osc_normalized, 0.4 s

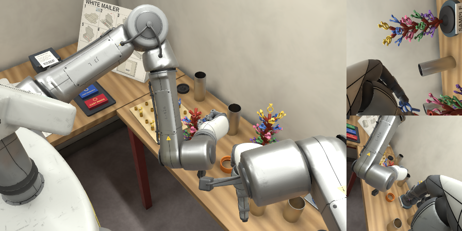R 388 -199 389, 0 0 -100, 71 70 0, 104, tips 9 -10 133, 25 112 135, 7 113 135, -11 113 131. L 589 102 211, 28 86 -42, -96 27 -8, 6, tips 16 -36 134, 17 -68 135, 7 -48 70, -11 -45 62. Base. Camera 69 -405 960, 43 56 -71, 77 -64 -3

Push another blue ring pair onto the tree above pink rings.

[0.000, 0.006, 0.001, 0.000, 0.000, 0.000, -1.00, 0.000, 0.000, 0.000, 0.000, 0.000, 0.000, 0.000, 0.000, 0.000, 0.000, 0.000, 0.000, 0.005, 0.060, -0.068, 0.013, -0.008, -0.001, 1.00, 0.000, 0.000, 0.000, 0.000, 0.000, 0.000, 0.000, 0.000, 0.000, 0.000, 0.000, 0.000, 0.000, 0.000, 0.000]
